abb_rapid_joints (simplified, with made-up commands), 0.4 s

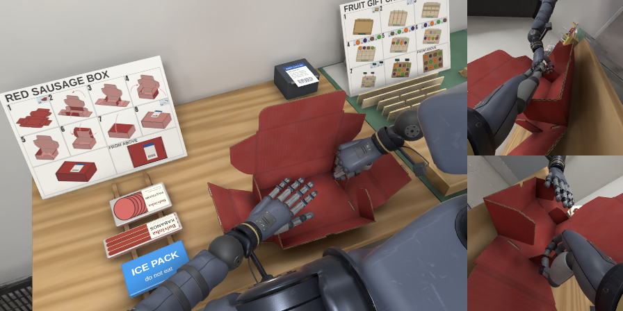R joints 61 60 -86 114 89 -35 -49, 453 -142 40, 25 9 -96, 4 99 10, 0, tips 18 38 105, 19 52 108, 7 45 63, -10 43 56, -22 42 51. L joints 22 57 -64 123 53 -6 -26, 396 56 39, 44 -45 -78, -16 81 -56, 30, tips 55 -104 74, 26 -144 97, 4 -153 102, -18 -145 97, -40 -123 85. Torso joints 702. Base. Camera -54 317 832, 65 -20 -74, -34 -94 -4
T_ROB_R: MoveAbsJ [61.4,60.3,-85.8,113.7,88.7,-34.9,-48.7], v10, fine, tool0;
T_ROB_R: g_MoveTo 0.0;
T_ROB_R: Set_thumb [17.6,38.0,105.0];
T_ROB_R: Set_index [19.1,51.8,108.3];
T_ROB_R: Set_middle [6.8,45.4,62.7];
T_ROB_R: Set_ring [-10.1,43.2,55.6];
T_ROB_R: Set_little [-21.8,41.8,51.2];
T_ROB_L: MoveAbsJ [22.3,57.3,-64.2,122.6,52.9,-5.9,-26.4], v10, fine, tool0;
T_ROB_L: g_MoveTo 29.5;
T_ROB_L: Set_thumb [55.5,-104.0,74.2];
T_ROB_L: Set_index [26.5,-143.9,96.7];
T_ROB_L: Set_middle [4.4,-153.3,102.4];
T_ROB_L: Set_ring [-17.6,-144.8,97.4];
T_ROB_L: Set_little [-39.8,-122.9,85.1];
Set_torso [701.9];
Set_base [0.0,0.0,0.0];

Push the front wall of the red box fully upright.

T_ROB_R: MoveAbsJ [61.2,59.9,-85.9,112.9,89.2,-35.0,-49.4], v10, fine, tool0;
T_ROB_R: g_MoveTo 0.6;
T_ROB_R: Set_thumb [20.7,56.0,93.5];
T_ROB_R: Set_index [23.1,33.5,94.5];
T_ROB_R: Set_middle [6.8,44.6,62.7];
T_ROB_R: Set_ring [-10.2,43.5,55.3];
T_ROB_R: Set_little [-21.5,41.7,51.3];
T_ROB_L: MoveAbsJ [42.2,56.0,-80.5,116.2,73.8,-8.8,-26.9], v200, fine, tool0;
T_ROB_L: Set_thumb [55.4,-104.1,74.2];
T_ROB_L: Set_middle [4.4,-153.4,102.3];
T_ROB_L: Set_ring [-17.9,-144.1,97.9];
T_ROB_L: Set_little [-40.0,-122.7,85.3];
Set_base [0.2,0.0,0.0];
